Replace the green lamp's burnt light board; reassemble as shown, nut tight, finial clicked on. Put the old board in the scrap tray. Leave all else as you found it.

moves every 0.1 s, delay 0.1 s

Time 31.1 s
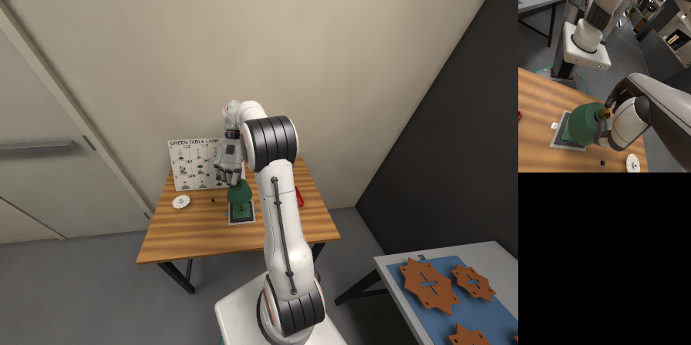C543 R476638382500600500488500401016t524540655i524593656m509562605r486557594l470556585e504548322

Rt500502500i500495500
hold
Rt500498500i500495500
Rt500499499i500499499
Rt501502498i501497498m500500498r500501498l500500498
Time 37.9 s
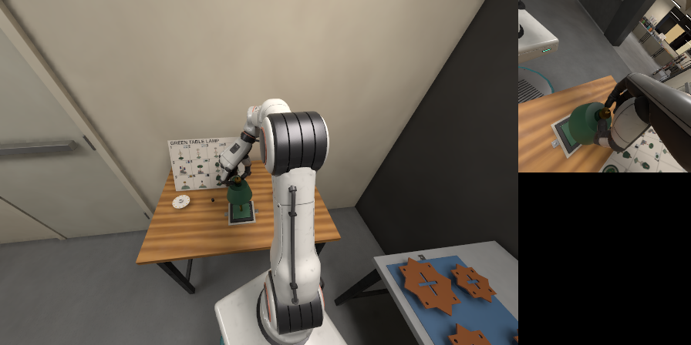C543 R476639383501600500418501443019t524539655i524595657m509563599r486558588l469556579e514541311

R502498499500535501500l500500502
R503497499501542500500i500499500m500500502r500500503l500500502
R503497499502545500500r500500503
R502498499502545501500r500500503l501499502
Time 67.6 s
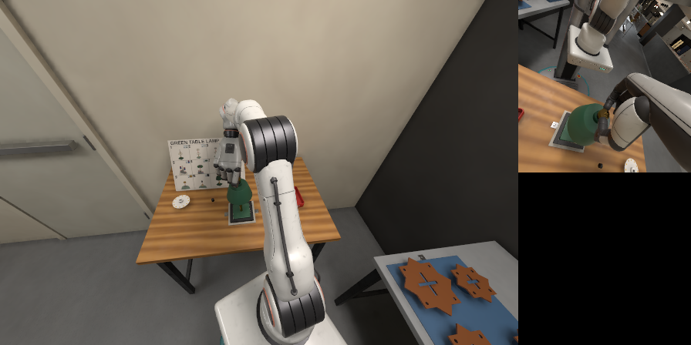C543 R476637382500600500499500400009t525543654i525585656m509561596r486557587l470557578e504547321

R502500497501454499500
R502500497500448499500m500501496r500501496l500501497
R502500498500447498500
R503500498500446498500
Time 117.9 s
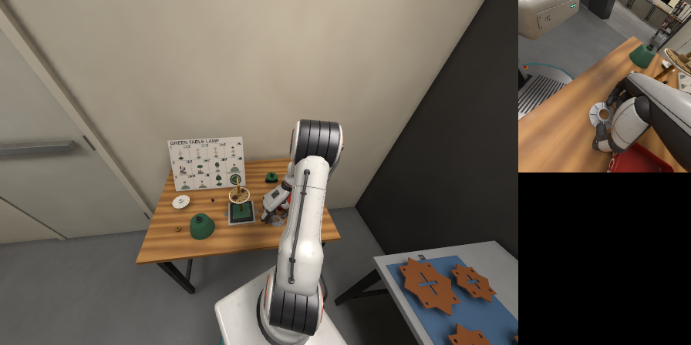C543 R522697370515598487406510467030t523530656i523601655m509563596r485558585l469557577e530553330

R500491499m500499506r500500503l501500502
R500485499t500501500m500500503r500500503l501500503
R500480500i500499500l500500502
R499470500t501505500i501495500r500499502l500500502
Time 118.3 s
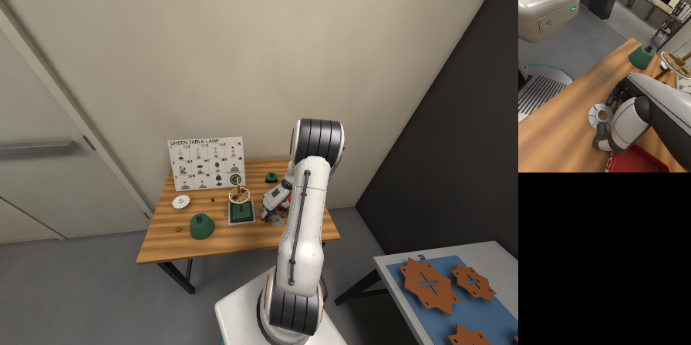C543 R522694370515598487406510467028t523532654i523601656m509562604r486558591l470556582e530552328

R498458500500501500500
R497449500500503500500t500502500i500499500
R496446501499505501500t500503499i500499499m500500499r500500499l501500499
R494446502499508501500t500501500i500499500m500500501r500500501l501500500
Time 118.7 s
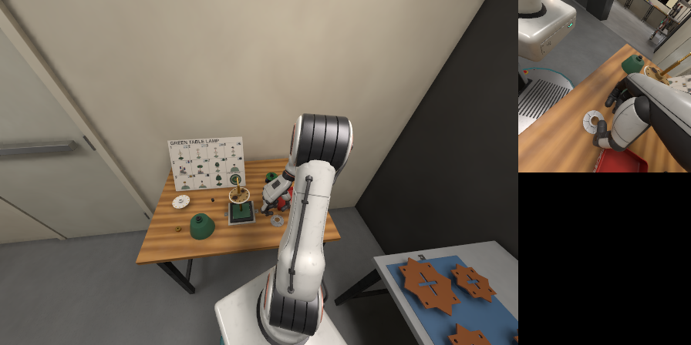C543 R522677370515598488406510469022t524536654i524597656m509562605r486557593l469556584e528544318

R491447502499511501500i500497500m500499500r500501500
R488447503498513502500t500503499i500495499m500500496r500501497l500500497
R485448504498513502500t500499500i500501500m499500500r500500501l500500501
R481450506499514502500i500501501m500500501r500499501l500500501
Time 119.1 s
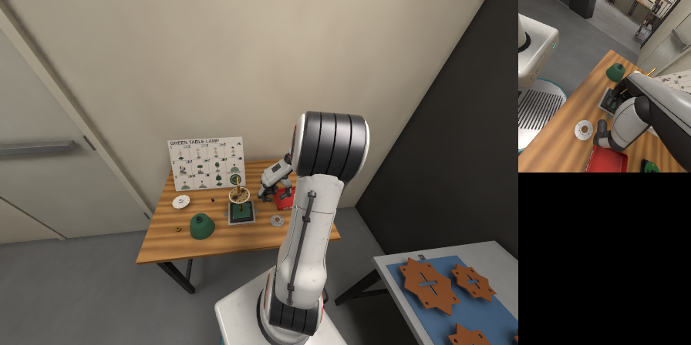C543 R518654371511598486402508483019t524538654i524595656m509562604r486558593l470556584e525538304

R477452506499516502500t500498501m500500503
R473455507499518502500
R469459509500519503500
R464464510501521503500
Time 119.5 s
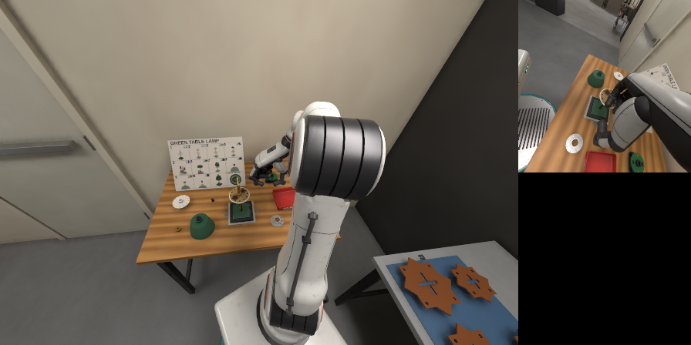C543 R508634374505598483400506507021t524537655i524596657m509562605r486557594l470556585e522534293

R459470511501524503500
R456479511502527503500
R455489511503530504500
R461501509503530504500
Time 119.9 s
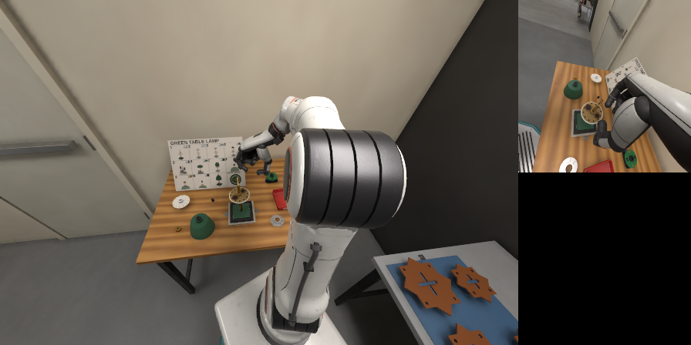C543 R490621379496599484409503542021t524537655i524596657m509562605r486557594l470556585e520532281

R471513506504527503500
R483526503504520503500
R493537501503509502500
R499546501
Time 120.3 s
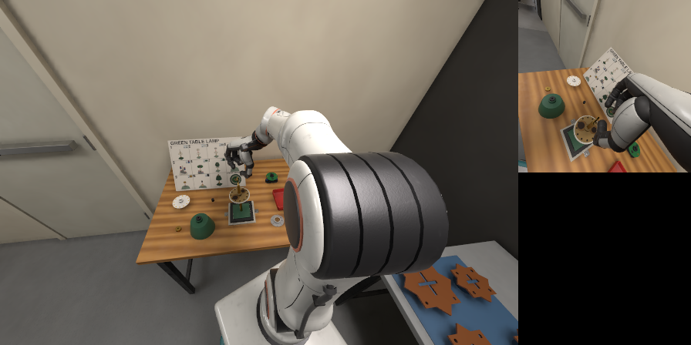C543 R477626383488599490431499573021t524537655i524596657m509562605r486557594l470556585e519532272

R501551500
R502547499
R502537499501501500500
R502523500
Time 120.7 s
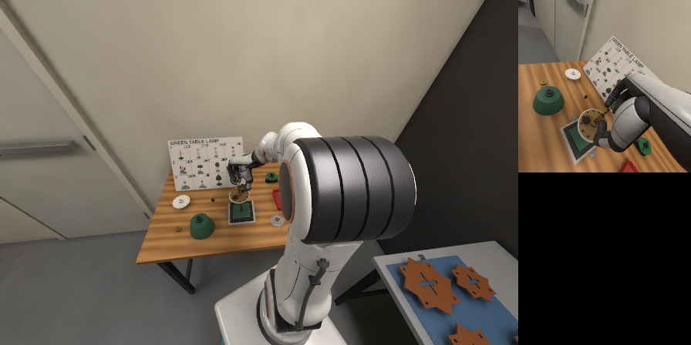C543 R476646383487599491432498573021t524537655i524596657m509562605r486557594l470556585e519532280

R501510499
hold
hold
hold
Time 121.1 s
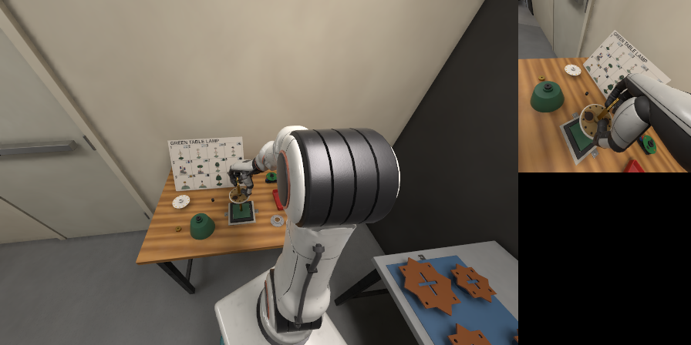C543 R476652383486599491433497574021t524537655i524596657m509562605r486557594l470556585e518532283

hold
R501507501
R501513502
R501515501
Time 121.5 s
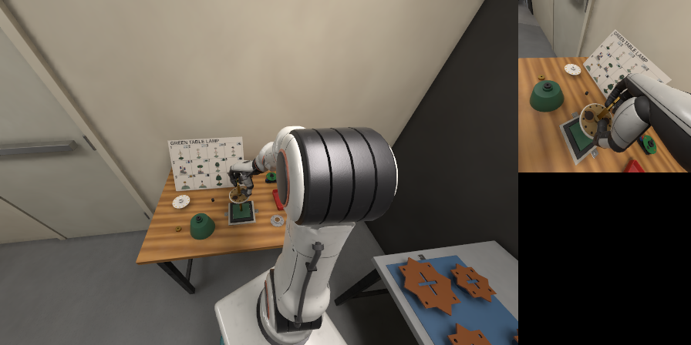C543 R476654383487599491433497574021t524537655i524596657m509562605r486557594l470556585e518533284

R501512500
R501511499
R501510499
R501507500
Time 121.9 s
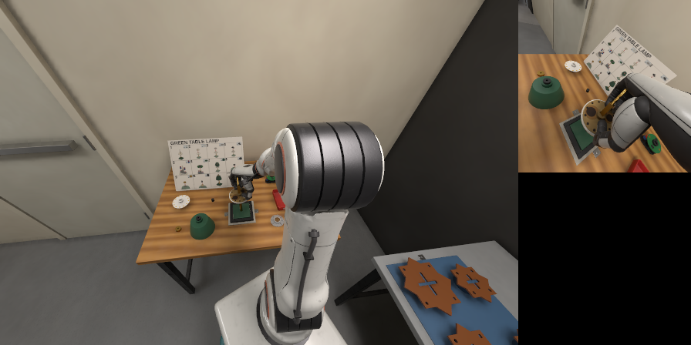C543 R476660383487599491433498574021t524537655i524596657m509562605r486557594l470556585e518533288

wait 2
Rt500504500i500497500
Rt500506500i500495500
Ri500495500
Ri501494500
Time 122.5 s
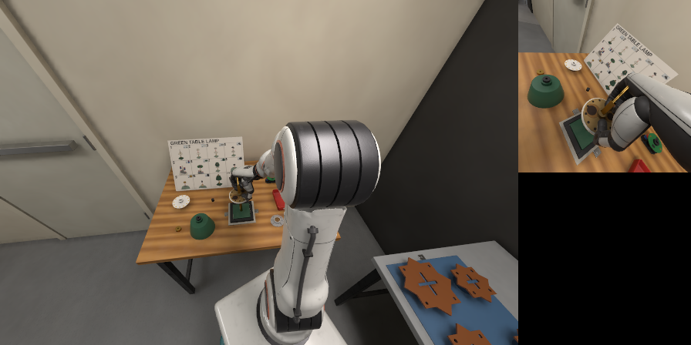C543 R477661383487599491433497574016t524540654i524594657m509562605r486557594l470556585e518533289

R500499499i501494499
Rt500501500i501494499
Rt500502500i500495500
Rt500503500i500495500
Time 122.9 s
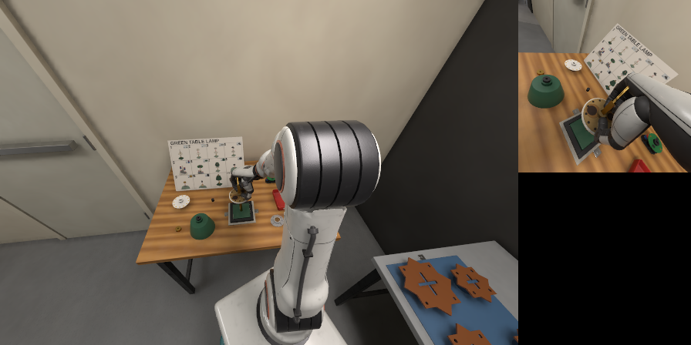C543 R476661383487599491433497574010t524543654i525587656m509562605r486557594l470556585e518533289

Rt500504500i500501500
Rt500501499i500498498
Rt501503498i501496497m500500497r500501497l501500497
Rt501504498i501492497m500499495r500500496
Rt501505498r500500496l501501496
Rt500506498i501493498m500500495r500500496l501501496
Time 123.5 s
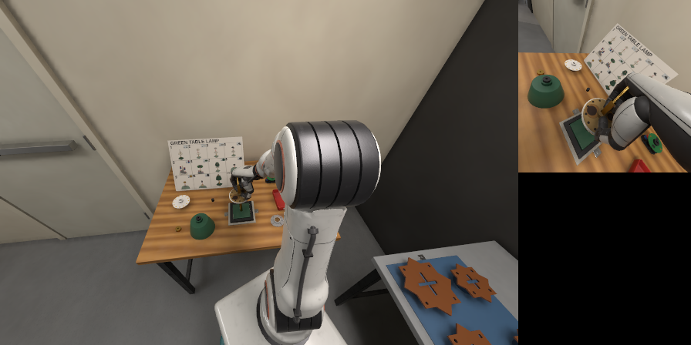C543 R477661383487599491433497574007t525545654i525585656m509562603r486557591l470556582e518533289

Rm500500495r500500496
Rr500501496l501501497
Rt501506498m500500496r500501496l500501497
R500499499m500500496r500501496l500501497
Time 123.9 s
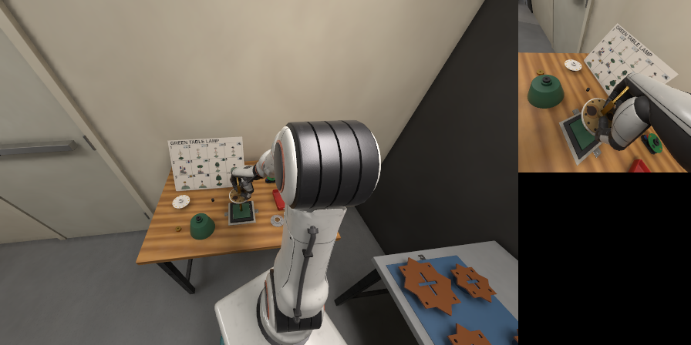C543 R476661383487599491433497574006t524546654i525584656m509561597r486557587l470557578e518533289

R500495499
R500489499m500501496r500501496l500501497
R500482499
R500475499
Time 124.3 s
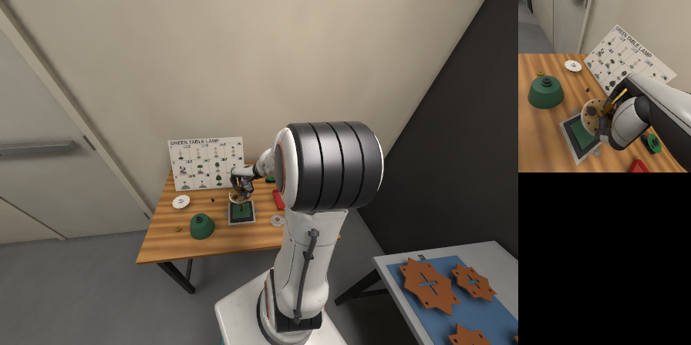C543 R476659383487599491433497574006t524546654i525585657m509562592r486558583l470558575e518533288

R500465499m500502498r499502498l500501499
R500459499
R500457499
R499456500t501507498i501493497r500502499
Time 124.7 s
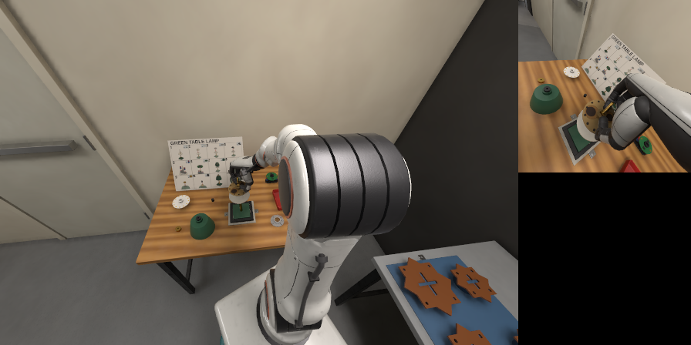C543 R476645383487599492433497574006t524546654i525584657m509564589r486560580l469560573e519532279

R499457500i501496499
R502462500500499500500t500503500i500497500
R510469504500497500500t499500502i499499503m500498517r500496515l501496512
R520477508499495500500t499502503i499499503
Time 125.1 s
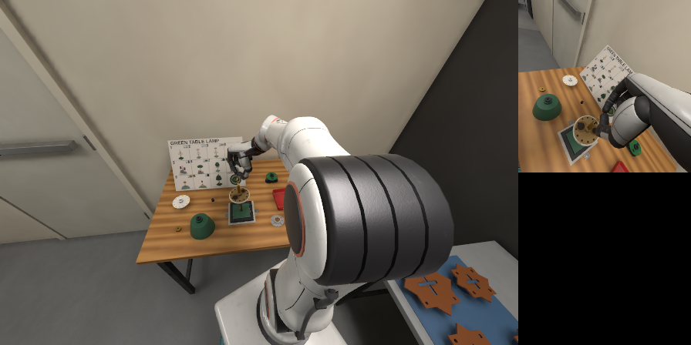C543 R477627383487599493433497574000t525553652i527577654m509564589r486561579l469560572e519532270

R518488507t499503502i500498502l501497510
Rt500504501i500497500
Rt500505500
R500500500t501502499i501497499m499500499r500500499
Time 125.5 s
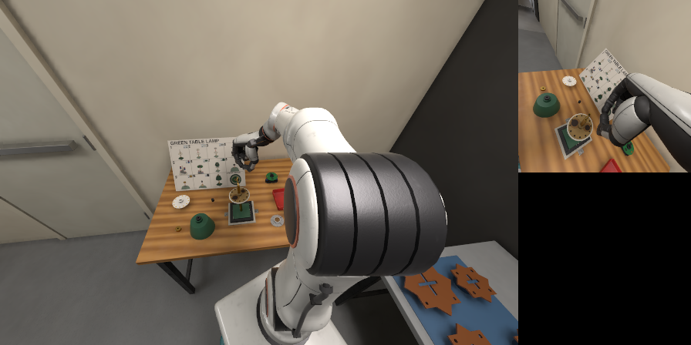C543 R482621385487599491430497571000t524556655i526575657m509562605r486557594l470555584e519532272

Rt501502498i501497498r500500498l500500499
Rt500496499i500503499r500500499
Rt500487501i498515500l501500500
R500499499t499481501i497521500m500500501r500500501l501500501
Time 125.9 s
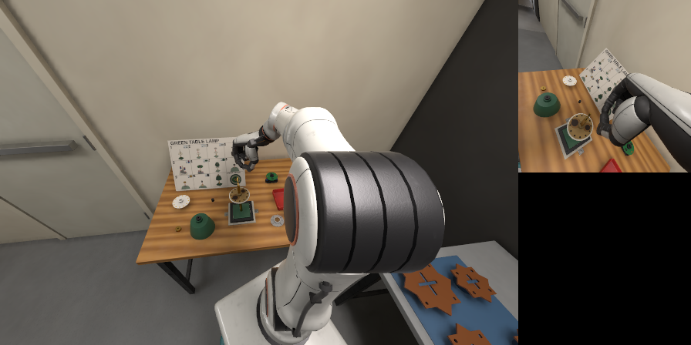C543 R482621385487599491430497571000t524555654i527576656m509562604r486557593l470555584e519532272

hold
hold
Rt500497499
hold
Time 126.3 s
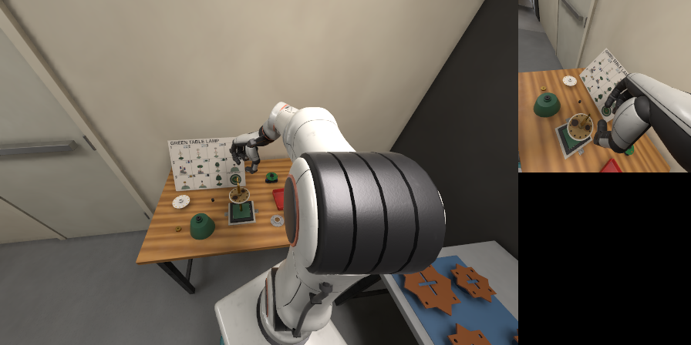C543 R482621385487599491430497571020t524537655i524596656m509562605r486557594l470555585e519532272

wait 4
R494498497500501500500
R488497494500502501500
R485507493500503501500
R487521494500503500500
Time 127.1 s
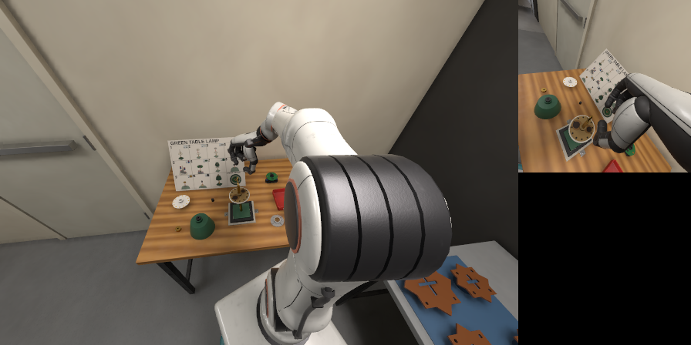C543 R480620384487599491431497572021t524537654i524596656m509562605r486557594l470555585e519532271

R493536497
R498546499
R501550500
R502547499
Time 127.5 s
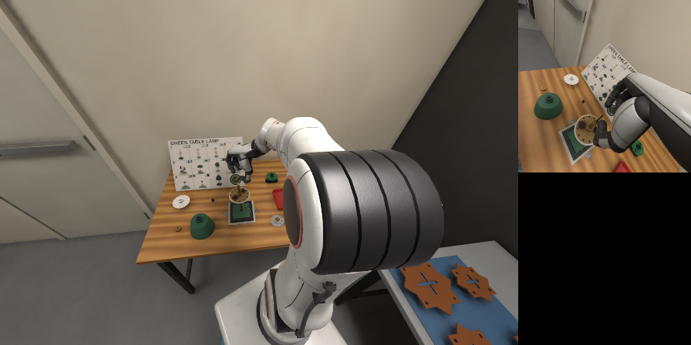C543 R476634383487599491432498574021t524537654i524596656m509562605r486557594l470555585e519532274

R502538499501501500500
R501527500
R501515500
hold
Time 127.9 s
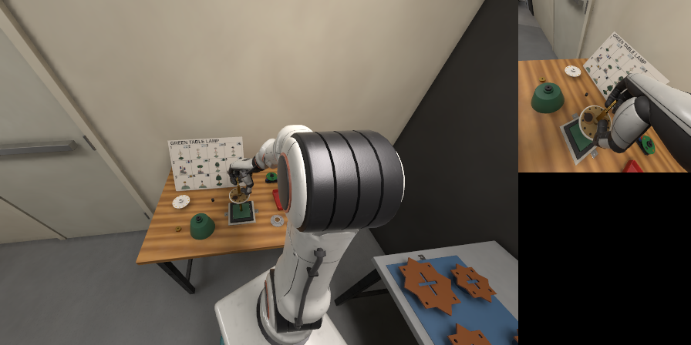C543 R476651383486599491433497574021t524537654i524596656m509562605r486557594l470555585e518532282

hold
hold
hold
R499506499
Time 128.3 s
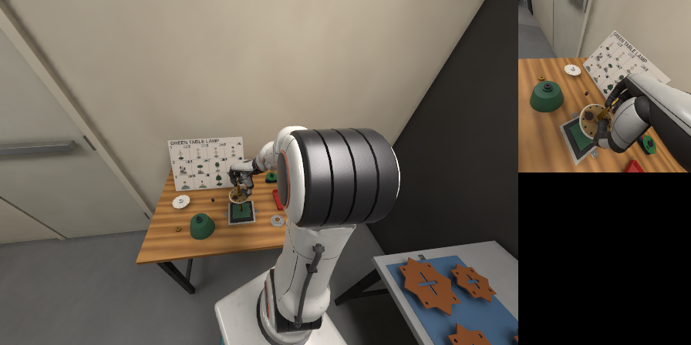C543 R476652383486599492433497574021t524537654i524596656m509562605r486557594l470555585e518533283

R499512498
R500514499
R501512499
R501512499
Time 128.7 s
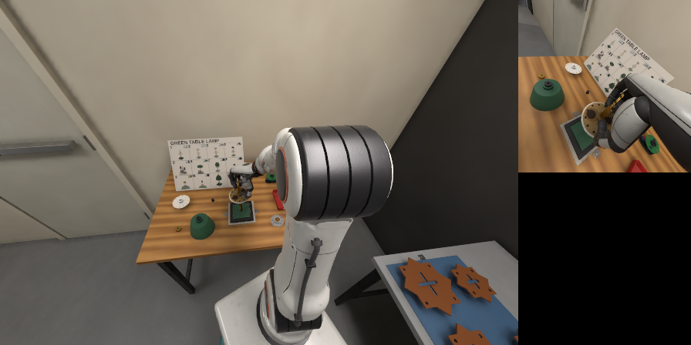C543 R476656382486599491433497574021t524537654i524596656m509562605r486557594l470555585e518533286

R500510500
R500506500
hold
hold
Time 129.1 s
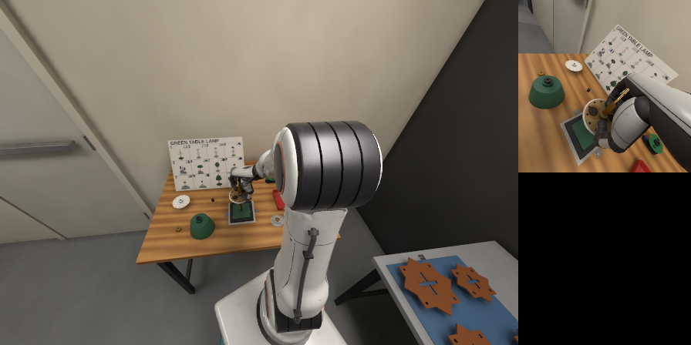C543 R476661383486599491433497574021t524537654i524596656m509562605r486557594l470555585e518533289

Rt500505500i500497500
Rt500507500i500495500
hold
Ri501495500
Ri501495500
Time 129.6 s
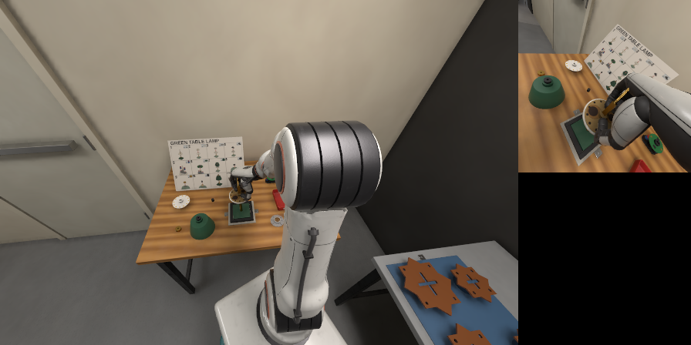C543 R476661383486599491433497574013t524543654i524592657m509562605r486557594l470555585e518533289

Ri501495500
Rt500502500i500495500
Ri500498500
Rt501499500i500499499
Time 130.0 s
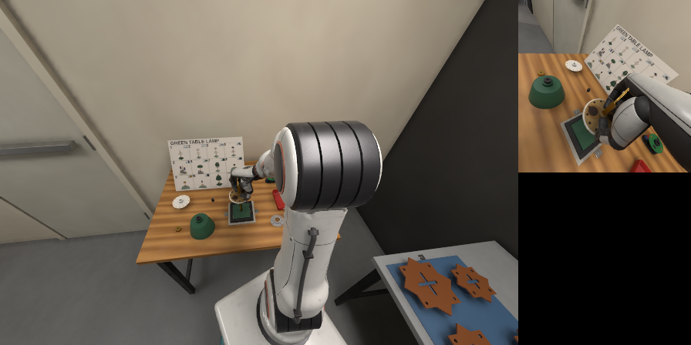C543 R476661383486599491433497574009t524544654i525587657m509562605r486557594l470555585e518533289

Rt501502499i501496498m500500498r500500498l500500498
Rt501504498i501494497m500500495r500500496l500500496
Rt501506498i501493497r500500496l501500496
Rt501507498i501493497m500500495r500500496l501501496
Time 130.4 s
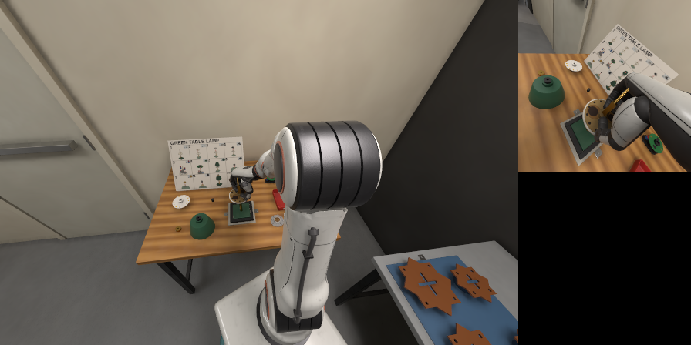C543 R476661383486599491433497574008t524544654i526586656m509562602r486557591l470556582e518533289

Rm500500496r500500496l501501496
Rt500506498m500500496r500500496
Rm500500496r500501496l500501497
Rm500500496r500501496l500501497
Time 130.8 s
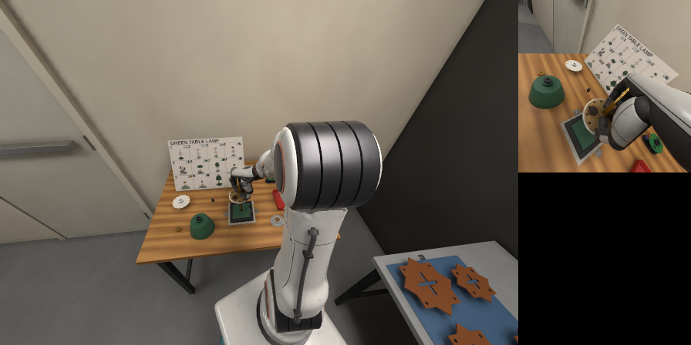C543 R476661382486599491433497574007t524545654i525586656m509562597r486557586l470557578e518533289

Rm500500496r500501496l500501497
R500496499m500500496r499501496l500501497
R500490499
R500481499m500501497r499502498l500501498
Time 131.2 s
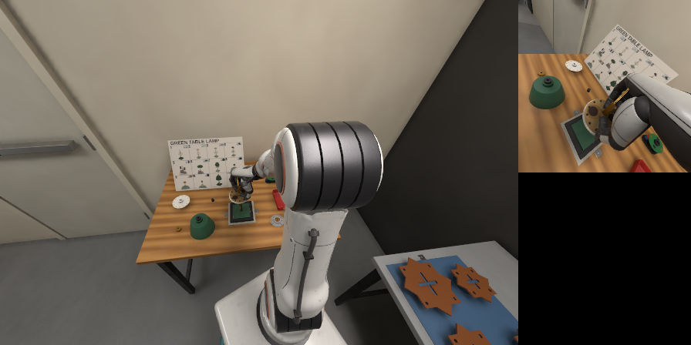C543 R476660382486599491433497574007t524545654i525586656m509562591r486558581l469558574e518533288

R500473499
R500465499
R500458499m500501499r500502499l500501500
R500455499
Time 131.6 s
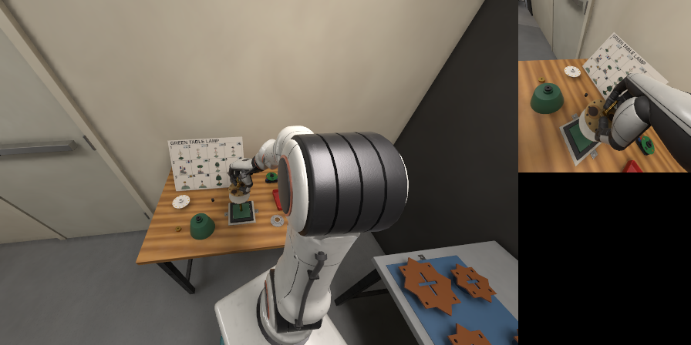C543 R476647382486599492433497574007t524546654i526585656m509563589r486559580l469559572e519532281

R500456500t501505499i501495499
R500459500t501503500i500497500
R502461501499499500500i500497500
R511468504499497500500t500503500i500497500
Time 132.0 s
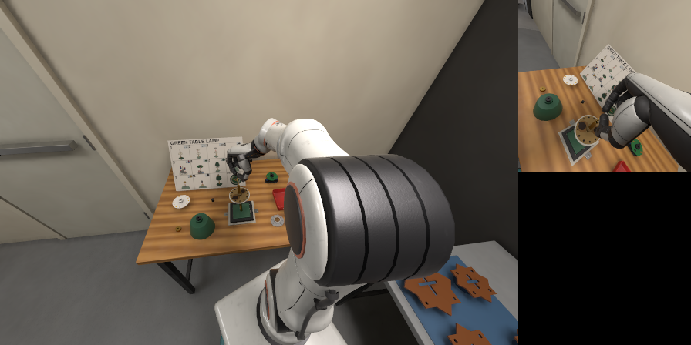C543 R476629382486599492433496574000t525552652i527578654m509564589r486561579l469560572e519532271

R516479506499496500500t499500502i499501503m500498517r500496514l502496512
R510491504t499502502i500499503
Rt499503502i500498502l501497510
R500500500t500504501i501496500
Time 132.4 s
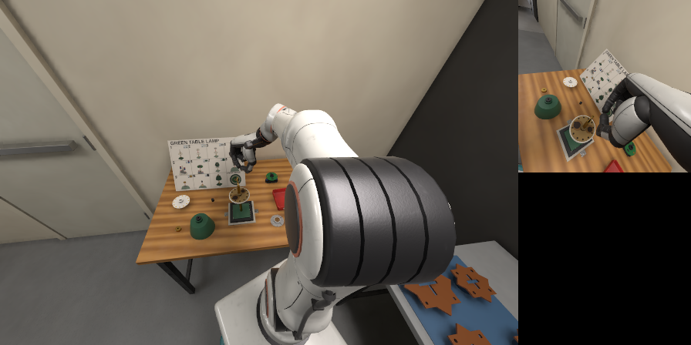C543 R480621384487599491431497572000t524554654i526577657m509561604r486557592l470556583e519532270

Rt500505500
Ri500499500
R500500499t500497500i499505500
Rt500486500i498514500
Rt500480500i498519499
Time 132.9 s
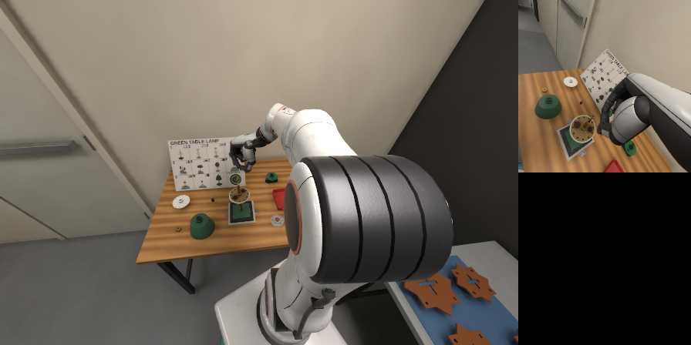C543 R480621384487599491431497572000t524557655i527576657m509562605r486557593l470556584e519532271

Ri498516499
hold
hold
hold
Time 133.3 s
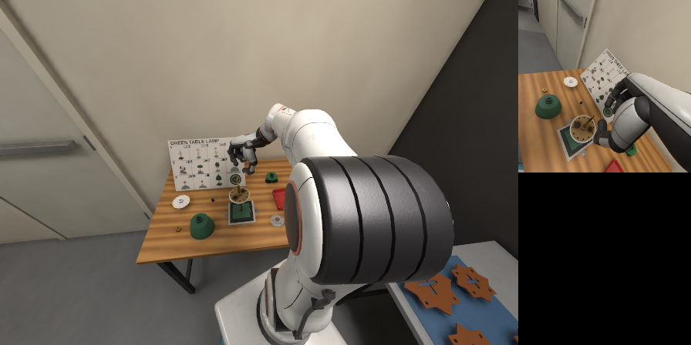C543 R480621384487599491431497572019t524538655i524596656m509562605r486557593l470556584e519532271

hold
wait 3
R496499499500501500500
R492499497500502500500
R491507496500502500500
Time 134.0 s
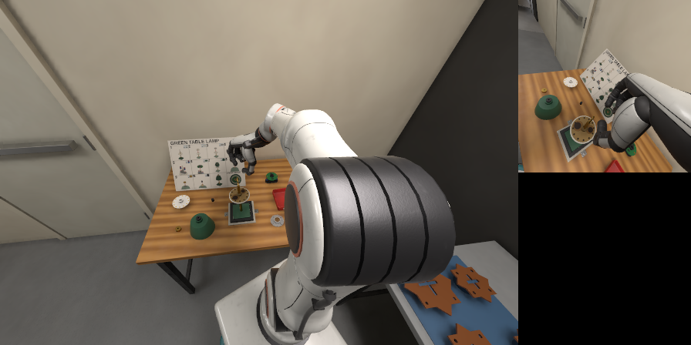C543 R479621384487599491431497573021t524537655i524596656m509562605r486557593l470556584e519532271

R493517497500502500500
R496532499
R499544500
R501549500501501501500
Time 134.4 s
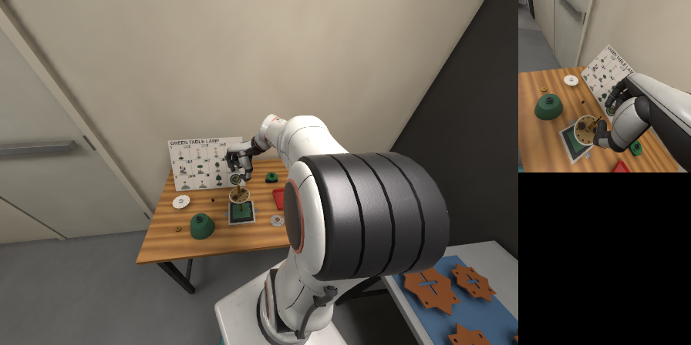C543 R476631383487599491433498574021t524537655i524596656m509562605r486557593l470556584e519532272

R501548500
R501539499
R501528499
R501514500
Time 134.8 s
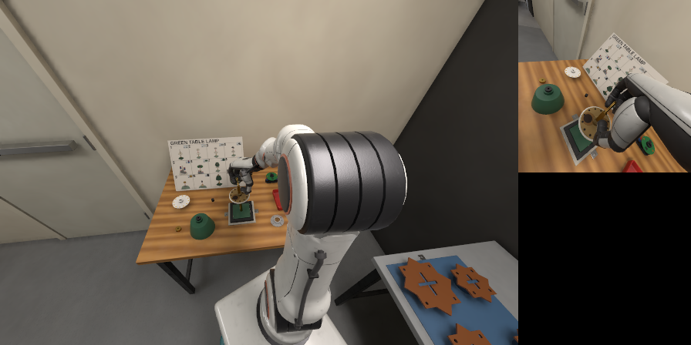C543 R476650382486599491433497574021t524537655i524596656m509562605r486557593l470556584e519532281

hold
R501499499
hold
hold
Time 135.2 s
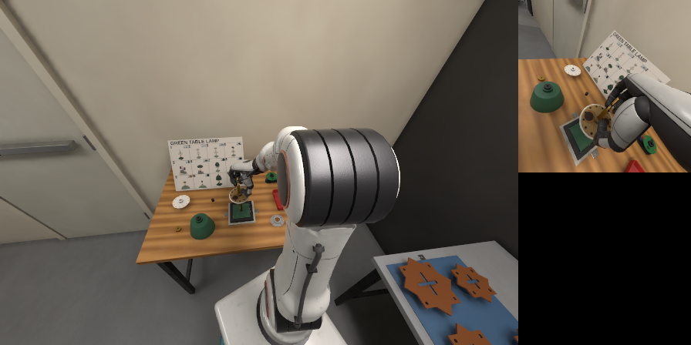C543 R476652383486599492433497574021t524537655i524596656m509562605r486557593l470556584e518533283

hold
R500506499
R499513499
R499515499
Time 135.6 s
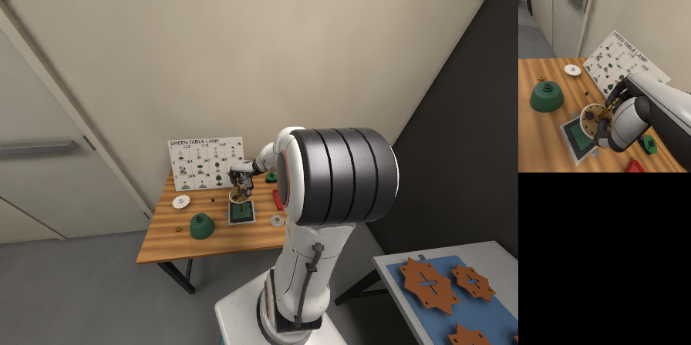C543 R476654382486599491433497574021t524537655i524596656m509562605r486557593l470556584e518533284

R500513500
R501512499
R501511499
R501507499
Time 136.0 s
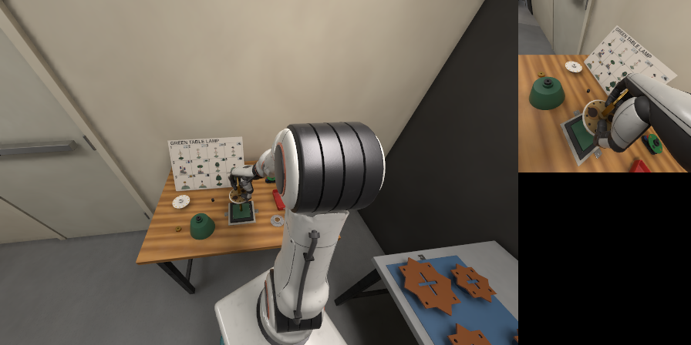C543 R476660382486599491433497574021t524537655i524596656m509562605r486557593l470556584e518533288

hold
hold
Rt500506500i500495500
hold
hold
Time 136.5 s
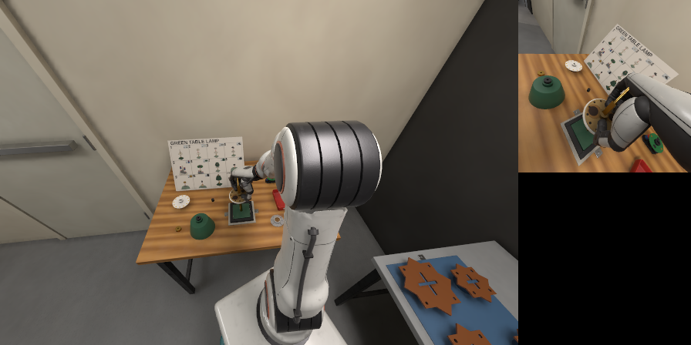C543 R476661382486599491433497574017t524540655i524594656m509562605r486557593l470556584e518533289

R500501499i501495500
Ri501495500
Ri501495500
Rt500502500i500495500
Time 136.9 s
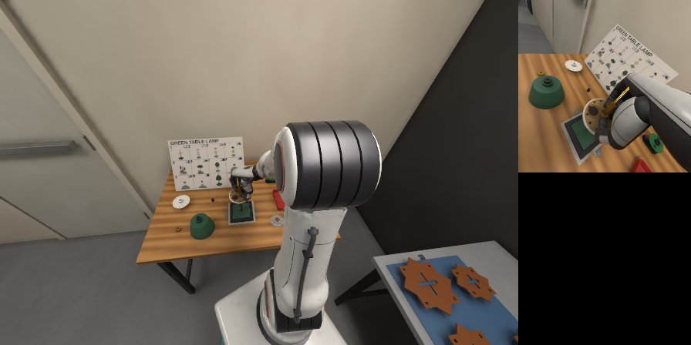C543 R476661383486599491433497574010t524544654i525589657m509562605r486557593l470556584e518533289

Rt500503500i499500500
Rt500504500
Rt500502499i501496498m500500499r500500499l500500499
Rt501505497i502491496m500500496r500501496l501500496
Rt501509496i502487495m500499495r500500496
Ri502489495m500500495r500500496l501501496
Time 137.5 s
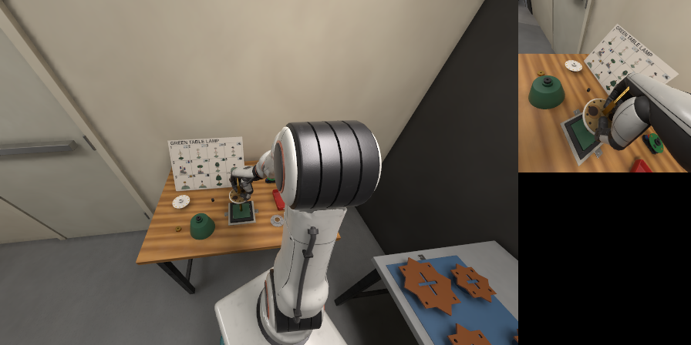C543 R476661383486599491433497574007t525545654i526586656m509562603r486557591l470556582e518533289

Rt501510497m500500495r500500496l501501496
Rt501511496i502490496m500500496r500501496
Rm500500496r500501496l501501497
Rm500500496r500501496l500501497
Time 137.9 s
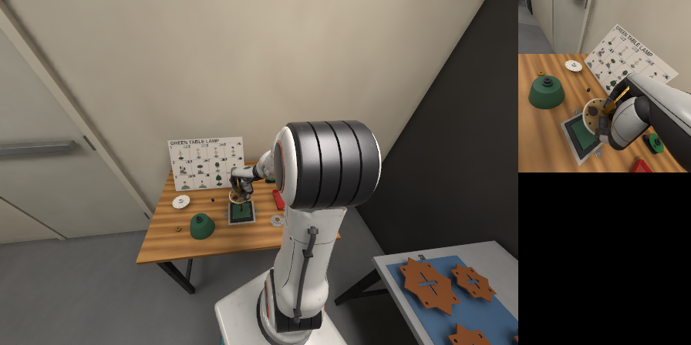C543 R476661383486599491433497574006t524546654i526585656m509561597r486557586l470557578e518533289

R500499499
R500496499t501510496m500500496r500501496l500501497
R500493499
R500492499t501507498i501493497m500501497r499501497l500501498
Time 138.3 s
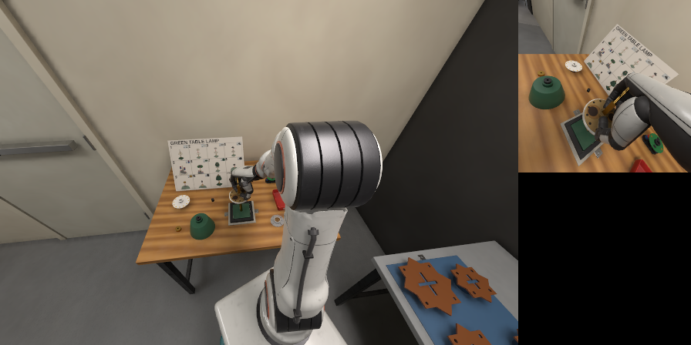C543 R476660382486599491433497574006t524546654i526586656m509562592r486558582l470558574e518533289

R500493499t501504499i501495498m500502498r499502498l500501498
Rm500502498
Rr500502499
hold
